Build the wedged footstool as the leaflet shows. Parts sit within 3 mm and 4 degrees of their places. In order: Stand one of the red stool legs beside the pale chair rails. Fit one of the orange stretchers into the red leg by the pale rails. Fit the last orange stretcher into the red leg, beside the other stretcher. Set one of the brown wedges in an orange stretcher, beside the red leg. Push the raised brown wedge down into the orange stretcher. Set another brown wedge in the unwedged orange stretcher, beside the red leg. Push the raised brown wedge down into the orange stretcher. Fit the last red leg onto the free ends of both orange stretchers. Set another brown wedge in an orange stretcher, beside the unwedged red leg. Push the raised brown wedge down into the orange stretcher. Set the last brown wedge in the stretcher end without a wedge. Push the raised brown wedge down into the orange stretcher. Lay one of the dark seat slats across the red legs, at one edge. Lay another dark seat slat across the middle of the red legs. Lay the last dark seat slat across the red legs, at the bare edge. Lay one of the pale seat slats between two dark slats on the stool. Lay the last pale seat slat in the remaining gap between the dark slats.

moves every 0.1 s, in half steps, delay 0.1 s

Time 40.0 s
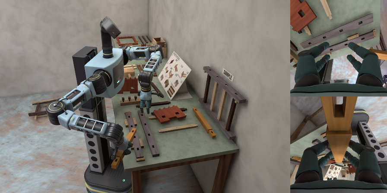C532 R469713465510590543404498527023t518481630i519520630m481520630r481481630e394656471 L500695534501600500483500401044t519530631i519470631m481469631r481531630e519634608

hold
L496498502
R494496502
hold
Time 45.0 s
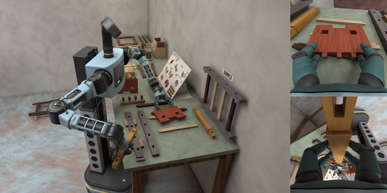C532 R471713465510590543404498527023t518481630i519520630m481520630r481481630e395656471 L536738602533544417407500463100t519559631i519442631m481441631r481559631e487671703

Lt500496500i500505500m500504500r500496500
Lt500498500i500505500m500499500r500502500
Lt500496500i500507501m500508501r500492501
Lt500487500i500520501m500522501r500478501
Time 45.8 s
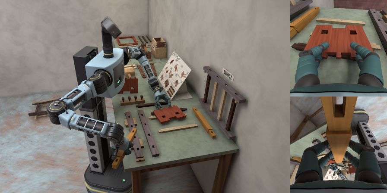C532 R471713465510590543404498527023t518481630i519520630m481520630r481481630e395656471 L537738602534544417407500463061t519541632i519464632m481447631r481553631e487671703

Lm500505500r500494500
Lm500506500r500494500
L500490498508500503500m500507501r500493501
L501480492519500507500m500508501r500492501
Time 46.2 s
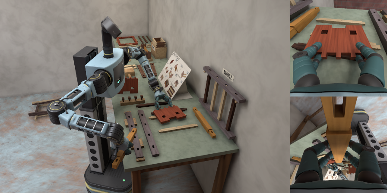C532 R471713465510590543404498527023t518481630i519520630m481520630r481481630e395656471 L537738602533544417407500463082t519549631i519451631m481447630r481553630e487671703

L503468488529500512500e546446495
L505462486535498514500m500509501r500491501e549444491
L505460486539498517500m500510501e551448484
L505458480543500519500r500490501e554460476
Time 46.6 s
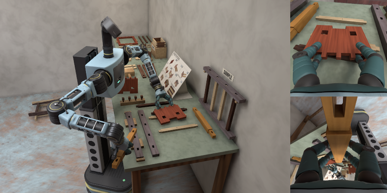C532 R471713465510590543404498527023t518481630i519520630m481520630r481481630e395656471 L538734600531557424408500462082t519549631i519451631m481447630r481553630e494663701

L506452475546500521500m500511501r500489501e560468468
L510448469548502521500m500512501
L511444463548502521500r500488501
Rt500524490i500458471m500458470 L511444459547502519500m500513501
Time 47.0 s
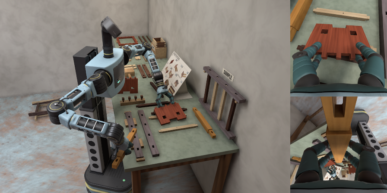C532 R471713465510590543404498527023t518481630i519520630m481520630r481481630e395656471 L539728596524577441408500462082t519549631i519451631m481447630r481553630e504659696

L513442455547502519500r500487502
L511446451547504519500m500514501r500486502
L510448447547504519500m500515501
L508454445547506517500m500516501r500486501
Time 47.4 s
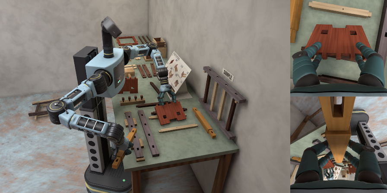C532 R471713465510590543404498527023t518480630i519519630m481519630r481480630e395656471 L541721590515591462407499463082t519549631i519451631m481447630r481552631e517655682

L506458441547506517500r500485501
L504462440547508517500m500517501
L502468440547508517500m500518501r500484501
L502472438547508517500
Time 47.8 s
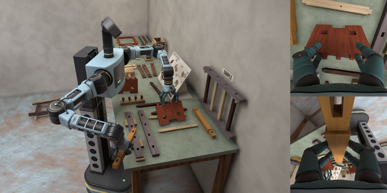C532 R471713465510590543404498527023t518480630i519519630m481519630r481480630e395656471 L543714580503599489406500466082t519549631i519451631m481447630r481552631e527651661

L502480438547506515500m500519501r500483501
L504486436549506515500r500483500
L503492434549504515500m500520501r500482500
L505498433547504515500m500521501
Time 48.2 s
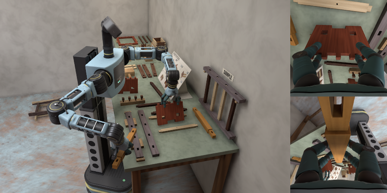C532 R471713465510590543404498527023t518480630i519519630m481519630r481480630e394656471 L543712572496599512405500469082t519549631i519451631m481447630r481552631e530649637

L507502435545504513500m500522501r500482500
L508506443541502511500
L505506456533502510500m500523501r500481500
L502504474
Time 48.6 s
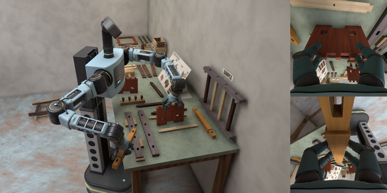C532 R471713465510590543404498527023t518480630i519519630m481519630r481480630e394656471 L545712563489592536405500470082t519549631i519451631m481447630r481552631e522651611

Lm500524501r500480500
Lm500525500
Lr500479500
Lr500478500
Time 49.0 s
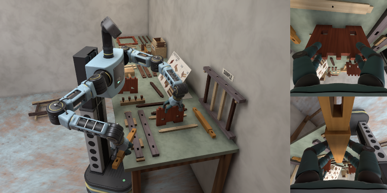C532 R470713465510590543404498527023t518480630i519519630m481519630r481480630e394656471 L545713560487590542404500471082t519549631i519451631m481449631r481553630e519652606

Lm500524500r500477501
Lm500524500r500476501
Lm500525500r500475501
Lt500511500i500488500m500513504r500485504
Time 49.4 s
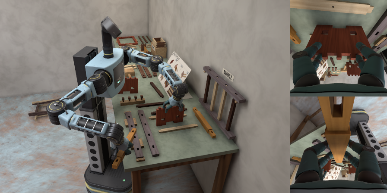C532 R470713465510590543404498527023t518480630i519519630m481519630r481480630e394656471 L545713560488590542404501471082t519549631i519451631m481449631r481554630e519652606

Lm500511505r500486505
L498502504i500491500m500509504r500487505
L500502504m500507503r500488504
L500494504m500505502r500489503
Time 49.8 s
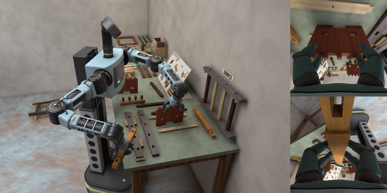C532 R470713465510590543404498527023t518480630i519519630m481519630r481480630e395656471 L545713560487590542404500471103t519560631i519440631m481449634r481555633e519652606

L500480504m500504501r500490502
L498460504m500502500r500491501
L498434504m500501500r500494501
L496420504m500500499r500496500
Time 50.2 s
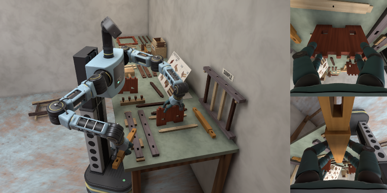C532 R471713465510590543404498527023t518480630i519519630m481519630r481480630e394656471 L545709560487590542404500471104t519560631i519440631m481449634r481550634e520650606

L496420504m500493498r500507498
L496434504m500491497r500511497e496462496
L498458504r500510497
Lr500507498
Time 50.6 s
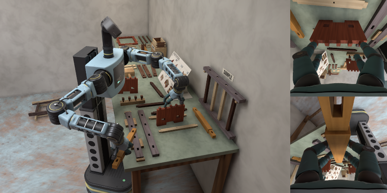C532 R471713465510590543404498527023t518480630i519519630m481519630r481480630e394656471 L545697560487590542404500471104t519560631i519440631m481442632r481557632e520644607

Ri500459473m500459471
hold
hold
hold
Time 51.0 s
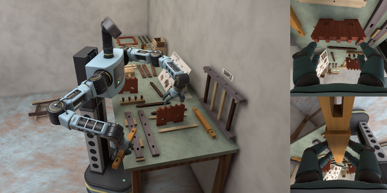C532 R471713465510590543404498527023t518480630i519519630m481519630r481480630e394656471 L545696560487590542404500471104t519560631i519440631m481440631r481560631e520643607

hold
R517498509500496500500 L498498504498488496500t500489500i500512500m500511500r500489500
R539498517500494500500 L496496506496476494500
R574498527500488498500 L497496510493458488500t500489500i500511500m500511500r500489500e514484525
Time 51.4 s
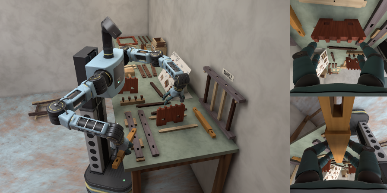C532 R472713465510590543403498526023t518480630i519519630m481519630r481480630e396656470 L545696560487590541405501468093t519554632i519445632m481445632r481555632e520643608

R603498537498484498500 L497494512491442485500t500489500i500511500m500511500r500489500e519478539
R625496545498480498500 L497494514488430479500t500489500i500511500m500511500r500489500e524474550
R640496550498478498500 L497492514488422477500t500489500i500511500m500511500r500489500
R646496554498476498500 L495492516486418477500t500489500i500511500m500511500r500489500
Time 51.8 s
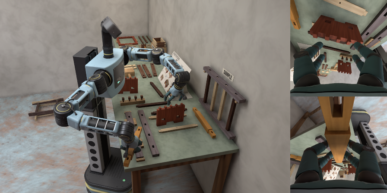C532 R487713471506590543402498518023t518480630i519519630m481519630r481480630e412652462 L545696561484593533419507442066t519540632i519458631m481458632r481542631e523639615

R648498556498476496500 L495492516486416477500t500495500i500509500m500510500r500490500
R650498556498476496500 L495490516486414477500t500495500i500505500m500504500r500495500
R652498555498476496500e669474508 L493490515486414477500t500498499
R652496555498476496500e672478524 L493492515486414477500t500493498i500508498m500508498r500492498
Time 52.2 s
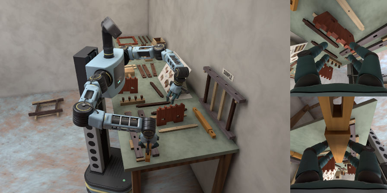C532 R510713478501591543400499504023t518480630i519519630m481519630r481480631e437648459 L545695563485597519453510412049t519532632i519467632m481467632r481533632e527636626

R650498554496476496500e671480542 L493492515486414477500t500499500i500502500m500502500r500498500
R642498552496478496500 L493496515486416477500m500501500e506488558
R632496549496480496500 L493502515486418477500
R607496543498484496500 L493526513489430481500t500501500i500499500r500501500
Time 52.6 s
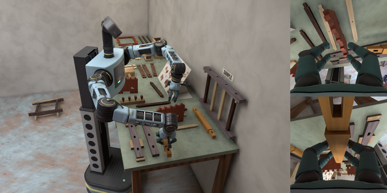C532 R533714486496591541400499492023t518480630i519519630m481519630r481480631e463646466 L544694564492600506498506400044t519530631i519470631m481470631r481531631e528633636

R580496532500488496500 L493552511491446485500
R548496521 L494566506495466490500
L496562504498482496500
R508496505 L498542502498492498500
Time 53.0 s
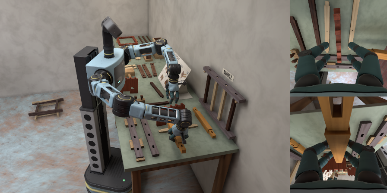C532 R546714490494591540401500485023t518480630i519519630m481519630r481480631e473647473 L544703565500600501527501404045t519531631i519469631m481469631r481531631e528635639

hold
hold
L498502504
hold
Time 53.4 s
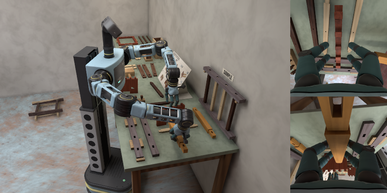C532 R546714491494591540401501485023t518480630i519519630m481519630r481480631e474647473 L544706565500600500529500404045t519531631i519469631m481469631r481531631e529637640

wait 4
R496496500
hold
hold
hold
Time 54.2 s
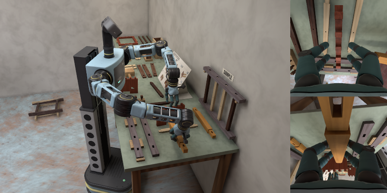C532 R546714490495591540401501485023t518480630i519519630m481519630r481480631e474647473 L544706565500600500528500404045t519531631i519469631m481469631r481531631e529637640

hold
L498516502
L498536502
L496560502
L496574502
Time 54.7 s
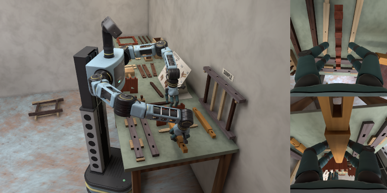C532 R546713490495591540401501485023t518480630i519519630m481519630r481480631e474647473 L544709565500600500528500404045t519531631i519469631m481469631r481531631e529639639

L496584502
L496584502
L498576502
L498562504
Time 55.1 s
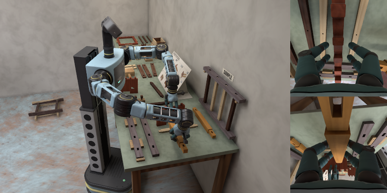C532 R546714490495591540401501485023t518480630i519519630m481519630r481480631e474647473 L544722565500600500528500404045t519531631i519469631m481469631r481531631e530645637

L498540504
hold
hold
L498502502500500500500
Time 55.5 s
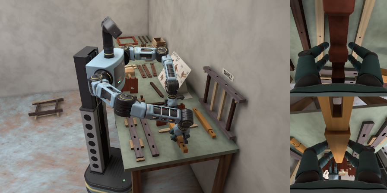C532 R546714490495591540401501485023t518480630i519519630m481519630r481480631e474647473 L544728565500600500528500404045t519531631i519469631m481469631r481531631e530648637

hold
hold
Lt500494500i500506500m500506500r500494500
Lt500488500i500512500m500512500r500488500
Lt500488500i500512500m500512500r500488500
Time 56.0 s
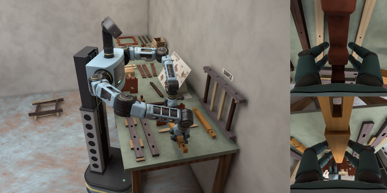C532 R546714490495591540401501485023t518480630i519519630m481519630r481480631e474647473 L544728565500600500528500404040t519528631i519472631m481472631r481529631e530648636

Lt500488500i500512500m500513500r500487500
Lt500497499i500505499m500505499r500495499
Rr500541472 Lt500487495i500519492m500519492r500481492
Lt500499500i500505500m500501500r500495500
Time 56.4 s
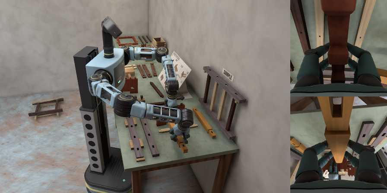C532 R546714490495591540401501485023t518480630i519519630m481519630r481480631e474647473 L544728565500600500528500404016t519516631i519483631m481484631r481516631e530648636

Lt500496499i500507498m500508498r500493498
Lt500485493i500524488m500525488r500476488
Lt500475486i500538475m500539474r500462475
R496500506 Lt500473484i500540471m500541470r500460470
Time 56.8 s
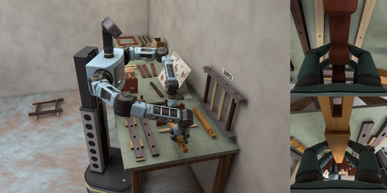C532 R546714490495591540401501485023t518480630i519519630m481519630r481480630e474647473 L544728565500600500528500404011t519514630i519486630m481486631r481514630e530648636

R491510519 Lr500461471
R486524535 L498500502
R480544558498500500500 L496502502
R477558572 L496504502
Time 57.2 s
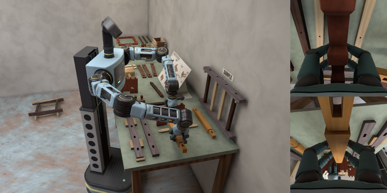C532 R545717494495592540401501485023t518480630i519519630m481519630r481480630e473648472 L544729565500600500528500404011t519513629i519486630m481486630r481513630e530648636

R475566576
R477564572
R480554560
R485544545
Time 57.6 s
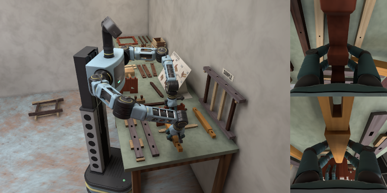C532 R542727505494592539401500485023t518480630i519519630m481519630r481480630e473651473 L543729565500600500528500404011t519513629i519486630m481486630r481513630e530648636

R490528531
hold
hold
hold
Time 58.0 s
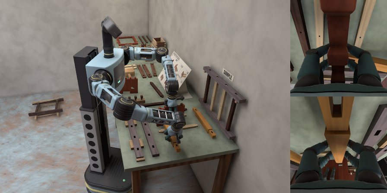C532 R541731508494592539401500485023t518480630i519519630m481519630r481480630e473652473 L543729565500600500528500404011t519513629i519486630m481486630r481513630e530648636

hold
R496494506504498500500
R497490510506496500500
R495490512506496500500
R495492512
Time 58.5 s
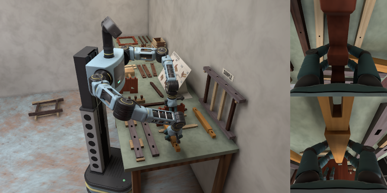C532 R540731509494591541401501484023t518480630i519519630m481519630r481480630e473652473 L543729565500600500528500404011t519513629i519486630m481486630r481513630e530648636

R493492509 L498504504
R492492505
R490488501 Lt500475486
R488486499
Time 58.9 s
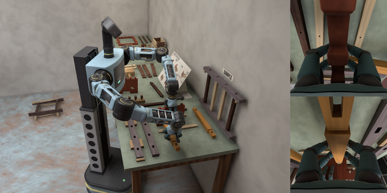C532 R539730510494591542401501483023t518480630i519519630m481519630r481480630e472652472 L543729565500600500528500404011t519513629i519486630m481486630r481513630e530648636

R488486501
R490490507502498500500
R501504512506494502500
R513516515510490503500
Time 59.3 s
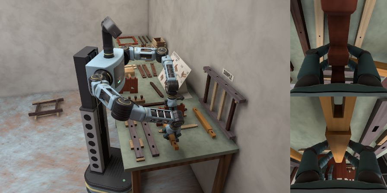C532 R538729510494590543402501483023t519480630i519519630m481519630r481480631e471652471 L543729565500600500528500404011t518513629i519486630m481486631r481513630e530648636

R519524519512486503500
R523526518514486503500
R521524519514486503500
R519522517512488503500
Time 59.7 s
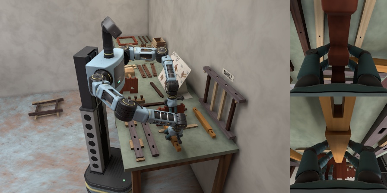C532 R542733513489587547403501477023t519480630i519519630m481519630r481480630e477656476 L543729565500600500528500404011t518513629i519486630m481486630r481513630e530648636

R513514513
hold
hold
hold
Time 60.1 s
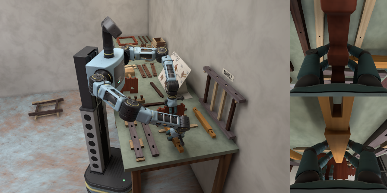C532 R543735514487586550404501473023t518480630i519519630m481519630r481480630e479659479 L544729565500600500528500404011t519513629i519486630m481486630r481513630e530648636

hold
R495500520502498500500
R491502537
R488502553
R486502557502498500500
